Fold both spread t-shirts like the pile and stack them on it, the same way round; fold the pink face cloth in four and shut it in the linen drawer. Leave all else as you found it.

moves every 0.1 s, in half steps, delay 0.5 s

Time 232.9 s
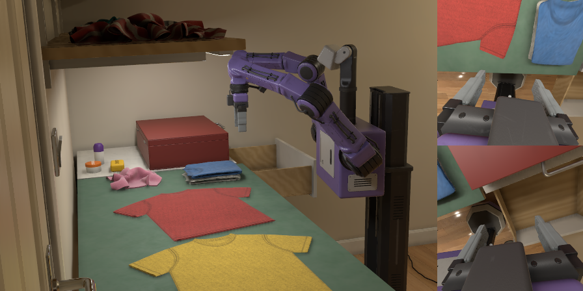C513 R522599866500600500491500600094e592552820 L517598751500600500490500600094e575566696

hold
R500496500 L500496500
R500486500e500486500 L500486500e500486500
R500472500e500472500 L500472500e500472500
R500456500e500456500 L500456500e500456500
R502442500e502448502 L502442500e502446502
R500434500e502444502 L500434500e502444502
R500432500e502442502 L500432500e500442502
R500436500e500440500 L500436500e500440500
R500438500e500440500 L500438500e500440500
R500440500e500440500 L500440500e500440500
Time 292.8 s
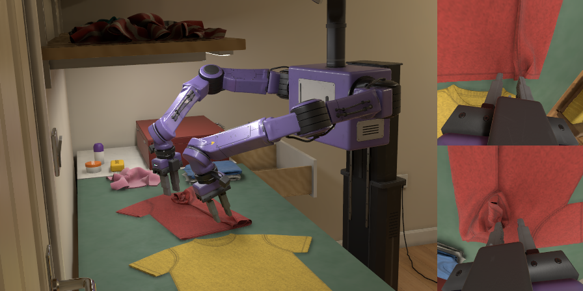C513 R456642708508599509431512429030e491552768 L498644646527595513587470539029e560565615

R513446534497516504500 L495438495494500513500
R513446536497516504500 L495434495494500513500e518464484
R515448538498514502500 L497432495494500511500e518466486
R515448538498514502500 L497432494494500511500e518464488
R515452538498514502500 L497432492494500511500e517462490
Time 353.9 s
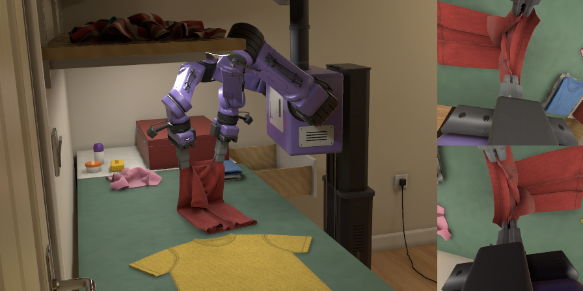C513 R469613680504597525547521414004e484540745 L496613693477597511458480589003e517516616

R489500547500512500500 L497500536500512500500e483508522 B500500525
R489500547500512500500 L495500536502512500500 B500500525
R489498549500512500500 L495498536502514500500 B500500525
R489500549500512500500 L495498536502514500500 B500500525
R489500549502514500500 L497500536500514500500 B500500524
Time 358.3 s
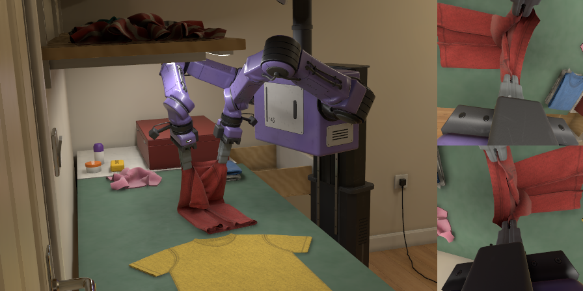C513 R472613676504596529544524413004e463532741 L500613689476596516463476590003e540524611

R531556440505498505500 L531556440508500503500e545546440
R526558447505498505500 L528558447508500503500e542550447
R522560455505500505500 L525562453506500503500
R520560460506500503500 L520562460506502503500
R517560466506500503500 L517560464506502503500
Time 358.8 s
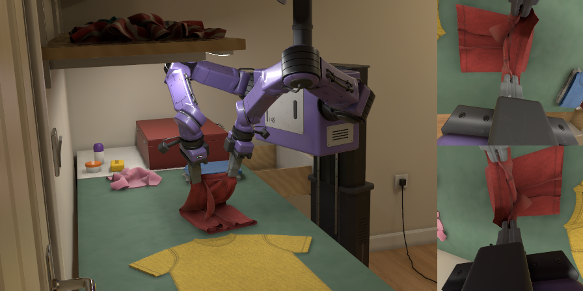C513 R479621661501594534544530415004e467536720 L507621673474594522466470589002e550529594

R516558470506498503500 L514558470508502503500
R513556476505498505500 L513556476
R511552481505498505500e523548465 L511552481506500503500
R508548487506498503500 L508548487506500503500
R505542493506498503500 L505542491506500503500
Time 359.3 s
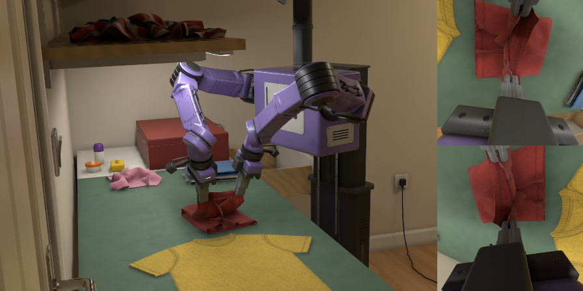C513 R484633651499592539543535417004e473544705 L512633663472592527467465587002e558539584

R503536496 L505536495506502503500
R502524498 L505524497
R500514500502500502500
R500504500
hold
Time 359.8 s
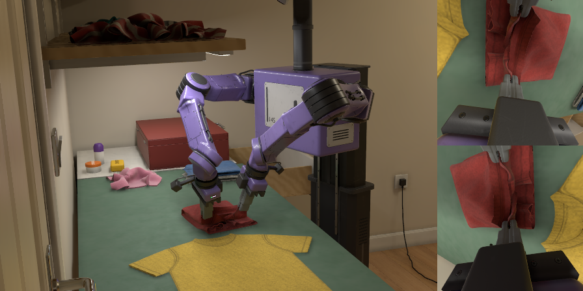C513 R486644646497590543544540419004e479555696 L514644659470590531468460586002e563550578

hold
hold
hold
hold
R502502500494502497510 L498500500494498497511
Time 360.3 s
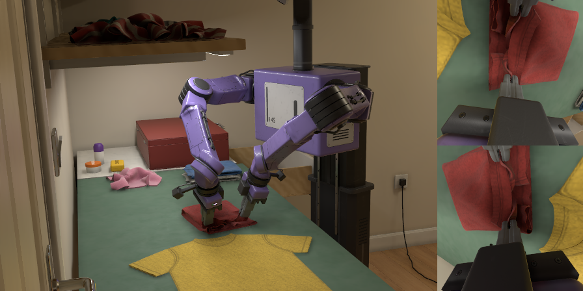C513 R487647646495590544543542420004e480557695 L515647658470590533469458585002e564553577

R502502498489502494512 L496502499488496496513
R502504498483504492500 L496502497483496494500
R503504496481504489500 L499504496481496491500
R506504489477504489500 L504506486477496489500
R511504477473504488500 L509506479475494489500
R515506468471504488500 L514506470471494488500
R517506464471504488500 L517506464472494486500e472478524
R517506462473504488500 L517506462474496486500e477478523
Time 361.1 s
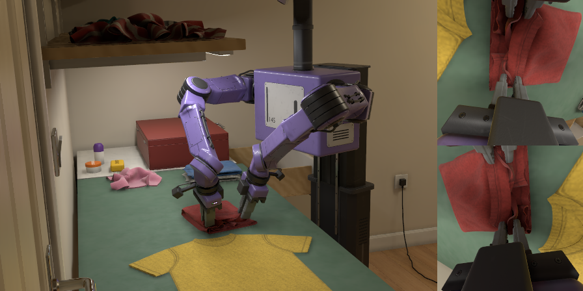C513 R487648646498592539543536417016e477557698 L514647658471592527467464587016e559551580

R517506462475506489500 L518506460475496489500
R520506460475506489500 L518506460475496489500
R517506462477504489500 L517506462477496491500
R512504471 L512504473483498492500
hold
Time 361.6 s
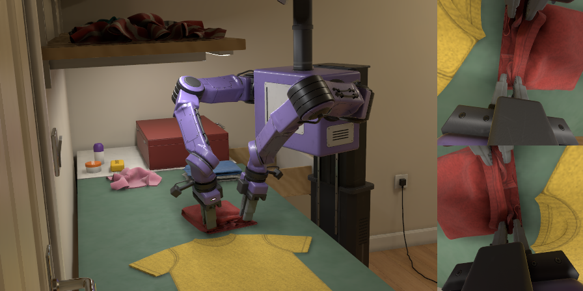C513 R489648641506597524543519412016e473557702 L516648654478597511462481590016e554547584

hold
R502500498 L502500498
R500500500498500500500e495506505
hold
L500500500
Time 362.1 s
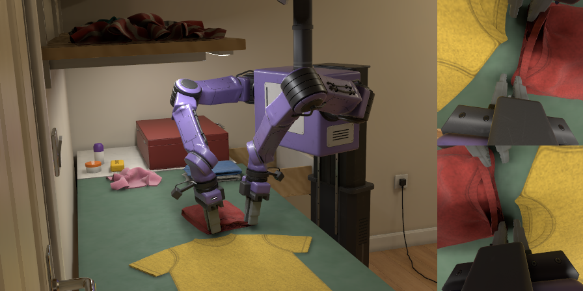C513 R492650634514599508541502409016e472559704 L519650647485599495459498591015e551543588

hold
R502500498 L500500498
R510500489 L504502486
R517500478 L510502473
R521500469 L513502463
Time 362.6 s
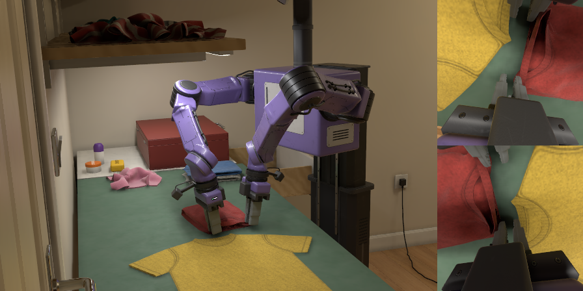C513 R493650633514599507541500409016e471560704 L520650646486599493459500591015e550542588

R519498462500500500503 L516500460500500500503e543502470
R519496462 L517498462e545500470
R517494466 L517496466e542498474
R513494476 L511496475e529494484
hold
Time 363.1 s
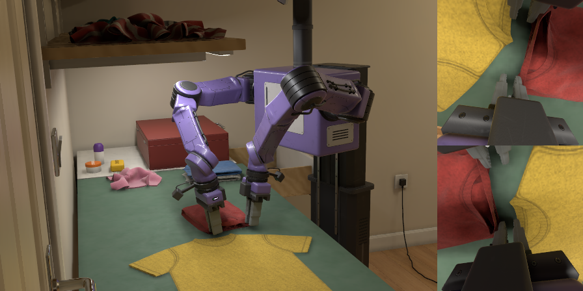C513 R494650631514599506541500409016e473561702 L520650643486599494459500591015e553542586

hold
hold
hold
hold
hold
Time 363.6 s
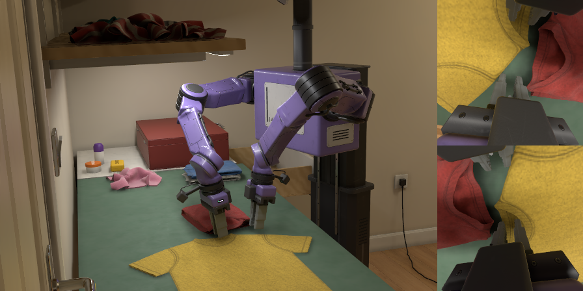C513 R497649625514599507541500409019e477562697 L523649637486599494459500591018e560541582

R492476497499500504510 L507474505502500498509
R482452496497502506518 L513450510503500496517
R472434500497502508500 L514432518503500494500
R464430509497500508507e481456524 L510430530503500492508
R456434526497500508500e470456540 L503434549503500492500
R448442543497500508506 L497440566503500492506
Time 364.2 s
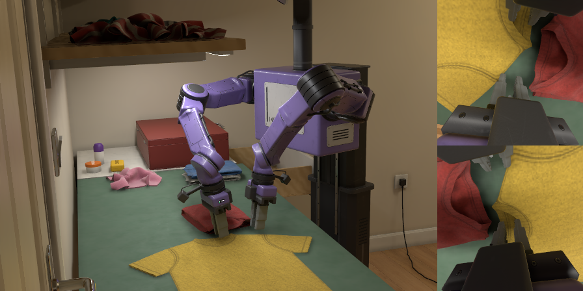C513 R498649624514599506541500409019e477562697 L524649636486599494459500591018e560541582

R439452558497500506500 L495450582503500492500e453468546
R441462564497500506500 L496462588503500492500e442474553
R457476551 L497476568e454486540
L498488540
R492496511502500500500
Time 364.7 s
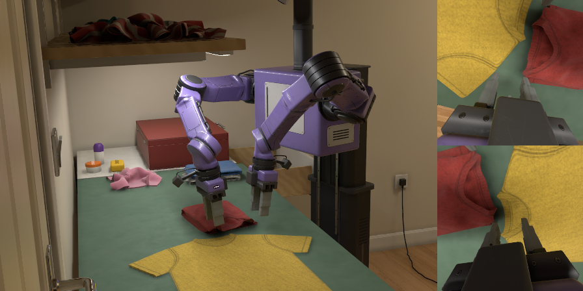C513 R492638625510599505541500409044e475555701 L525638640489599496459499591043e563533584

hold
hold
hold
B499500500
B490500500
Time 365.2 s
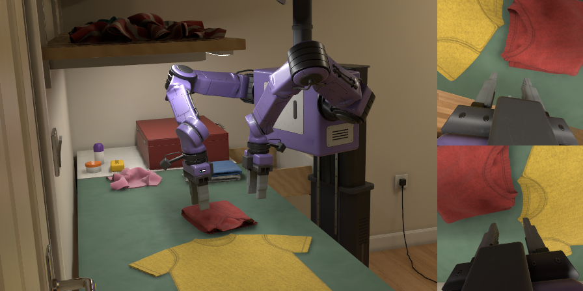C513 R482631636506600502541499409050e468548712 L524631655493600497458500591049e554527592

B477500500
R506496503 B467500500
L509496505 B467500501
B478500501
hold
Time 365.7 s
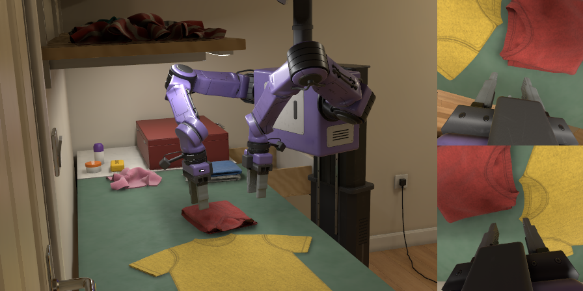C513 R482631636506600503541500409050e468548712 L525630655493600497459500591049e554528592

hold
hold
hold
hold
hold
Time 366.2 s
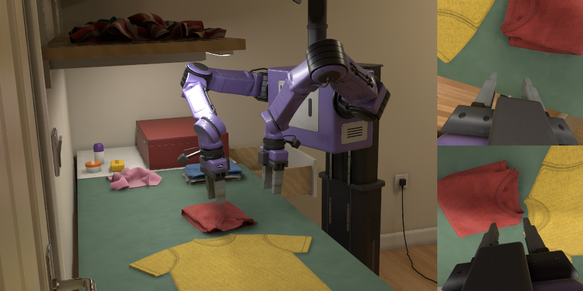C513 R496629644505600503541500409050e480547719 L538630663493600497458500591049e566527600

hold
hold
hold
hold
hold
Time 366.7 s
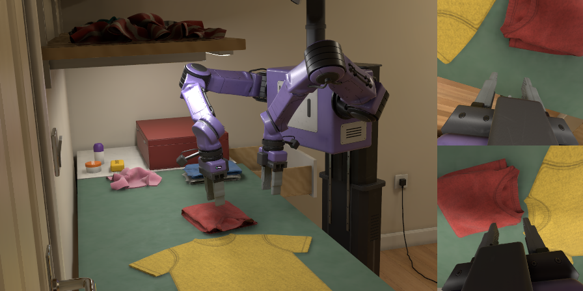C513 R494630643506600503541500409050e479548719 L537630662493600497458500591049e566528599

hold
hold
R494502499502510500500 L490502497498510500500
R492502501504522501500 L482502496496522499500
R488502500504532503500 L475504492496532497500
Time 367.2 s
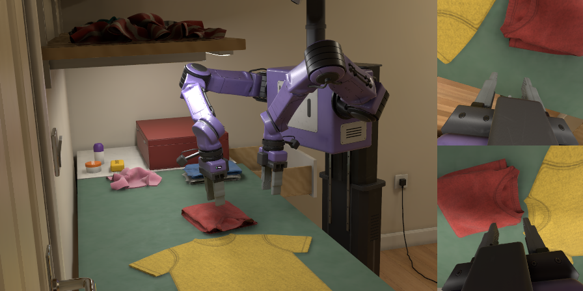C513 R494631643506600503541500409050e479548719 L536630662493600497458500591049e566528600

R486504500506536503500 L469504492494536497500
R484506500506540503500 L467506489494540497500e488520496
R484506500506542503497 L467506491494542499500e488522496
R484508500506542503500 L469508492494544499500e488522496
R484508498506544503500 L469508492494544499500e488520500
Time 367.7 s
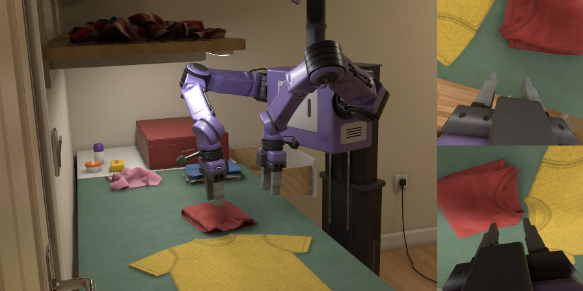C513 R494631643506600504537501407050e479547719 L535631662493600497462501593049e565528600

R484510500506544503500 L469510494492544497500e484522502
R486510500506546503500 L471510494492546497500
R486512500506548503500 L473512494492548497500
R488512500508548503500 L475512494492548499500
R488512498508548503500 L477512495492548499500
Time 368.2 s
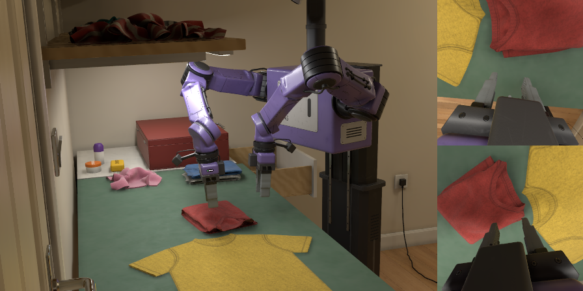C513 R490632643506600506508506400047e481546717 L529632660494600495492505600049e563532599

R490512501508548503497e508504487 L478512495492548499500
R490512499506548503500e506506489 L480512497492548497500e490522499
R492514501506548503500 L484514498494548497500
R492514501506548501500 L486514498494548499500
R496514501506548499500 L488514498494548501500
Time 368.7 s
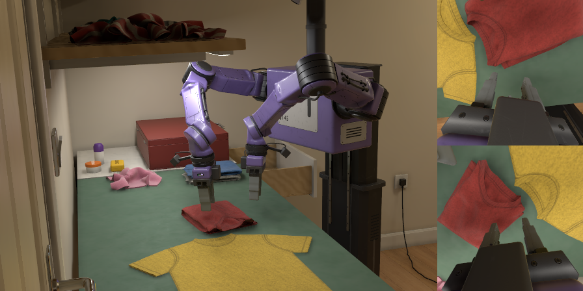C513 R487634643507599508475510404047e483545714 L523634659494599492524510597049e560536600

R495514503506546497500 L490514499493546505500
R497516504507546495500 L492516501493546505500e494518499
R497516506507544493500 L492516503493544507500e497520495
R497518506505542493500 L491518505493544507500e497520494
R499518508505540493500 L491518505495542507500e496520497
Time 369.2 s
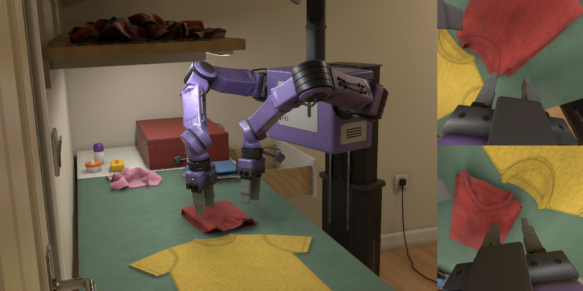C513 R486637643508599510448513416044e484546712 L519637658492599490552513584049e558539600

R499518510505540495500 L493518505495540507500e499518494
R499516510505538495500 L495516507495538507500e499516496
R499516508505534495500 L497516506495534505500e499516496
R499512506503524496500 L497512504497524504500
R500506502502514498500
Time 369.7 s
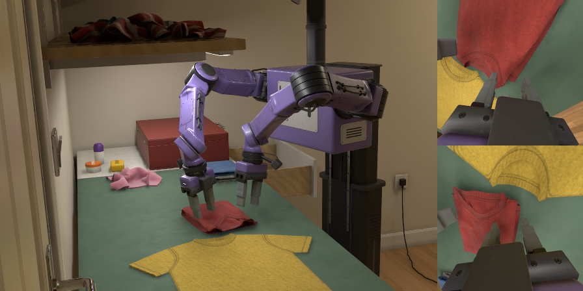C513 R485640643515598511425519437044e485547711 L517640658485598488575519563049e557543599

L500502502
R502500500
hold
hold
R500508502 L500508500
